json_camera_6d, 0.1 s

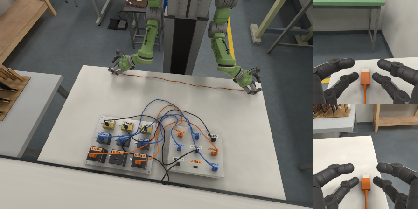R -271 -232 920, -84 9 54, 20 -87 45, 36, tips 18 -26 131, 18 26 131, -18 21 146, -18 -21 147. L 561 -95 831, 85 41 33, -24 86 -45, 36, tips 18 26 130, 18 -26 131, -18 -21 146, -18 21 146. Base. Camera 1580, -3 -46 -89
{"right": {"position": [-0.271, -0.232, 0.920], "rotation": [-0.505, -0.488, -0.712, 0.202, -0.869, 0.453], "gripper": 0.036, "thumb": [0.018, -0.026, 0.131], "index": [0.018, 0.026, 0.131], "middle": [-0.018, 0.021, 0.146], "ring": [-0.018, -0.021, 0.147]}, "left": {"position": [0.561, -0.095, 0.831], "rotation": [0.470, -0.301, -0.830, -0.240, 0.861, -0.448], "gripper": 0.036, "thumb": [0.018, 0.026, 0.130], "index": [0.018, -0.026, 0.131], "middle": [-0.018, -0.021, 0.146], "ring": [-0.018, 0.021, 0.146]}, "base": [0.000, 0.000, 0.000]}

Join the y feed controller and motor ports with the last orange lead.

{"right": {"position": [-0.276, -0.231, 0.923], "rotation": [-0.509, -0.488, -0.709, 0.202, -0.869, 0.453], "gripper": 0.036, "thumb": [0.018, -0.026, 0.131], "index": [0.018, 0.026, 0.131], "middle": [-0.018, 0.022, 0.146], "ring": [-0.018, -0.022, 0.146]}, "left": {"position": [0.556, -0.097, 0.829], "rotation": [0.466, -0.303, -0.831, -0.240, 0.861, -0.448], "gripper": 0.036, "thumb": [0.018, 0.026, 0.131], "index": [0.018, -0.026, 0.131], "middle": [-0.018, -0.021, 0.146], "ring": [-0.018, 0.022, 0.146]}, "base": [0.000, 0.008, 0.000]}
